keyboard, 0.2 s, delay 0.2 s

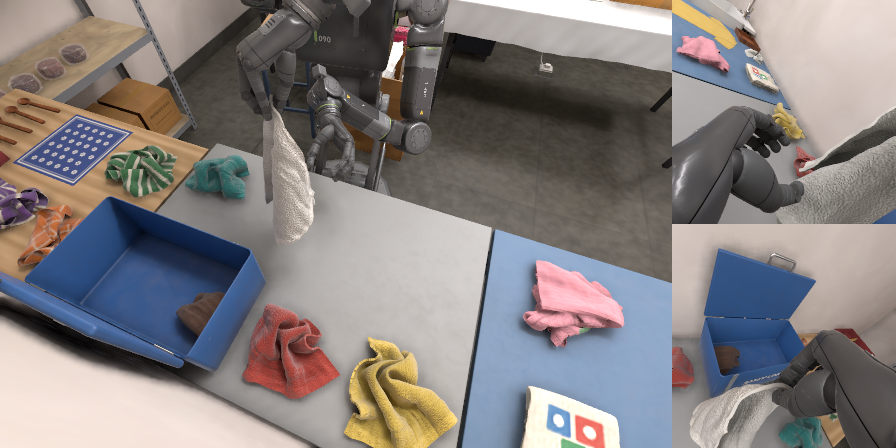R -108 324 426, -10 98 -19, -90 -17 -40, 0, tips 12 37 125, 17 51 126, 4 51 125, -12 47 122, -28 49 109. L -31 522 493, -46 24 -85, -88 0 48, 45, tips 15 -17 124, 21 -77 125, 4 -77 125, -12 -77 122, -28 -79 109. Base. Camera 1514, 0 84 54, 100 0 0

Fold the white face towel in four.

L> a2 f1 s8 q1 x11 index 0 1 0 ring 0 1 0 little 0 1 0
